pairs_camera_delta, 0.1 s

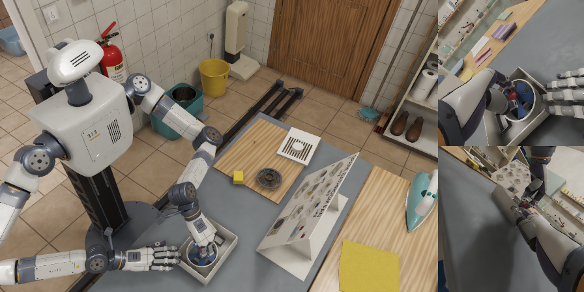R -221 419 1191, 40 57 72, 90 -38 -20, 30, tips 55 104 74, 27 145 95, 5 152 102, -18 145 97, -40 122 87. L -60 357 1148, 2 72 70, -63 -53 57, 15, tips 16 -32 124, 24 -61 125, 6 -63 126, -10 -43 56, -22 -42 51. Base. Camera 1156, 2 -68 -74

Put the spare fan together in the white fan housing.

R: position x=+0 y=+5 z=+6 rotation rx=+0.0 ry=-1.4 rz=+1.7 grip=-4 thumb thumb_x=+1 thumb_y=+0 thumb_z=+0 index index_x=-5 index_y=-5 index_z=+6 middle middle_x=-1 middle_y=-1 middle_z=+2 ring ring_x=+6 ring_y=-4 ring_z=+4 little little_x=+0 little_y=+1 little_z=-2 | L: position x=+1 y=+1 z=+1 rotation rx=+0.0 ry=-0.1 rz=+0.1 grip=-15 thumb thumb_x=+2 thumb_y=-10 thumb_z=-3 index index_x=-1 index_y=+5 index_z=-2 middle middle_x=+0 middle_y=+6 middle_z=-2 ring ring_x=+0 ring_y=+1 ring_z=+0 little little_x=+1 little_y=+0 little_z=+0
